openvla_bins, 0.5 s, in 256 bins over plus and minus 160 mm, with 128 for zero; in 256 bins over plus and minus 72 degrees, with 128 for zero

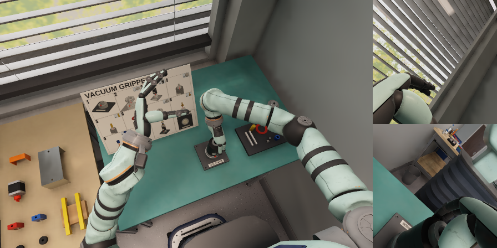R 121 80 899, -4 45 89, 27 87 -42, 49, tips 13 7 104, 18 68 105, 3 70 105. L -28 -68 494, 87 -48 14, 49 87 -6, 81, tips 13 10 103, 18 -89 104, 3 -89 105. Base. Camera 953, 4 -44 -90

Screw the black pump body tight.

127 129 128 125 160 192 109 128 128 128 128 128 128 128 128 128 128 128 128 128 128 128 255 128 128 128 128 128 128 128 128 128 128 128 128
